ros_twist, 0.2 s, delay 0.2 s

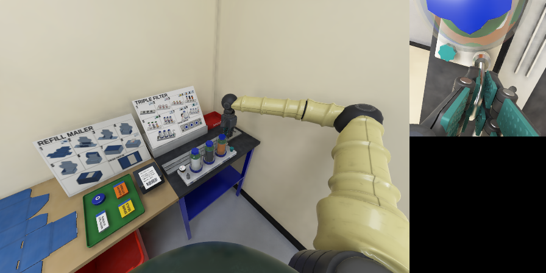R 749 -363 924, 4 -10 -99, 93 37 0, 7. Base. Head -16 39. Camera 133 -25 1465, 75 -22 -63, -28 -96 0

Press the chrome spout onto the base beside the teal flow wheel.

twist: {linear: {x: 0.003, y: 0.001, z: -0.021}, angular: {x: 0.00, y: 0.00, z: 0.00}}
gripper: {position: 0.000}
cmd_vel: {linear: {x: 0.000, y: 0.000}, angular: {z: 0.00}}
head: {pan: 0.00, tilt: 0.00}
